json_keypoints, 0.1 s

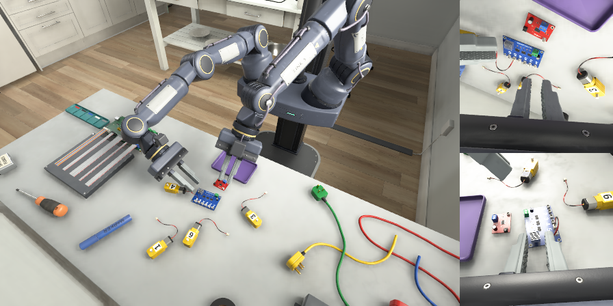R 707 -43 34, 0 83 -56, 100 0 0, 21. L 667 46 84, 59 -6 -81, -25 93 -25, 13. Camera 989 257 610, -57 -35 -74, -52 85 -1
{"right": {"points": [707.2, -143.1, 100.8, 686.6, -43.5, 33.9, 727.6, -43.3, 34.1]}, "left": {"points": [596.4, 53.2, 181.3, 662.7, 60.8, 80.2, 670.9, 30.3, 88.6]}}

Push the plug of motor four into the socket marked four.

{"right": {"points": [707.2, -143.1, 100.9, 686.6, -43.6, 34.0, 727.6, -43.4, 34.2]}, "left": {"points": [608.3, 24.7, 158.1, 680.4, 42.4, 62.4, 686.5, 10.6, 66.6]}}
